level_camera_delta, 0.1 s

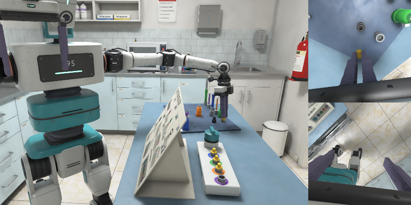R -310 90 593, 0 100 0, -78 0 -62, 128. L 384 421 1123, 9 99 -9, 69 0 72, 11. Base. Camera 495, 0 30 95, 100 -1 0

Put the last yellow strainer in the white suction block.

R500500500 L496491464500497500489
